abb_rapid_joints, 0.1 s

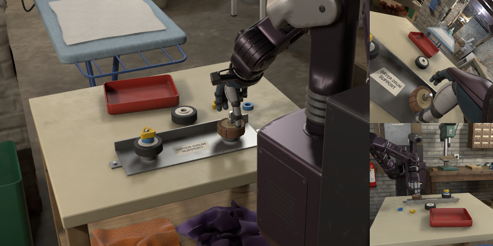R joints 141 31 -123 135 83 -70 111, 409 -74 61, 0 0 -100, 98 -20 0, 70, tips 13 -2 105, 20 80 105, 5 80 105, -8 34 56, -18 33 50. Torso joints 493. Base. Camera -524 557 661, 76 -43 -48, -51 -86 -5
MoveAbsJ [141.1,30.6,-123.0,134.5,82.7,-69.9,111.3], vmax, fine, tool0;
g_MoveTo 69.5;
Set_thumb [12.7,-2.0,104.5];
Set_index [20.0,79.8,105.3];
Set_middle [4.8,80.4,105.0];
Set_ring [-7.9,33.6,55.7];
Set_little [-17.6,32.5,49.7];
Set_torso [493.0];
Set_base [0.0,0.0,0.0];

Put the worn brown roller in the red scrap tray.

MoveAbsJ [139.9,30.4,-123.5,135.3,80.9,-69.7,113.0], vmax, fine, tool0;
Set_thumb [12.7,-1.9,104.5];
Set_index [20.0,80.0,105.3];
Set_middle [4.7,80.8,105.4];
Set_ring [-7.9,33.6,55.9];
Set_little [-17.4,32.5,49.7];
Set_base [-0.1,0.1,0.0];
